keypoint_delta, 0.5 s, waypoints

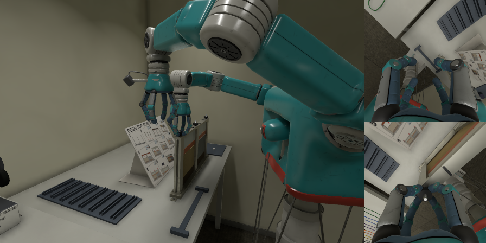R -5 200 775, 0 100 1, 92 1 -38, 21, tips 0 -17 122, 17 0 122, 0 17 122, -17 0 122. L -67 104 576, 0 100 0, -96 0 28, 50, tips 0 32 123, 32 0 123, 0 -32 123, -32 0 123. Base. Camera 477, 1 19 98, 100 -3 0

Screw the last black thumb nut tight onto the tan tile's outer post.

R500499500538500507467499489t500518489i476500484m500476485r525500485 L500500500505500498497500501t500500500i500500500m500500500r500500500
